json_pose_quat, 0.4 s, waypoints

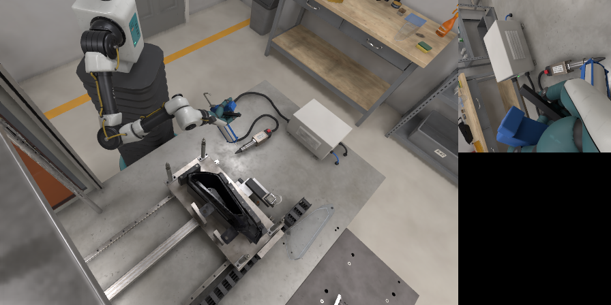R 513 -213 383, 43 90 9, 56 -19 -80, 50, tips 26 17 126, 26 98 127, 3 67 127, -11 69 123, -24 80 110. Base. Camera 496 -915 1182, 4 51 -86, 99 12 11
{"arm": {"position": [0.513, -0.213, 0.383], "rotation": [0.634, -0.671, -0.061, -0.380], "gripper": 0.050, "thumb": [0.026, 0.017, 0.126], "index": [0.026, 0.098, 0.127], "middle": [0.003, 0.067, 0.127], "ring": [-0.011, 0.069, 0.123], "little": [-0.024, 0.080, 0.110]}, "base": [0.000, 0.000, 0.000]}

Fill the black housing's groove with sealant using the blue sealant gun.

{"arm": {"position": [0.457, -0.125, 0.348], "rotation": [0.638, -0.662, -0.152, -0.363], "gripper": 0.035, "thumb": [0.025, 0.036, 0.123], "index": [0.026, 0.094, 0.128], "middle": [0.004, 0.062, 0.125], "ring": [-0.011, 0.059, 0.121], "little": [-0.021, 0.080, 0.109]}}
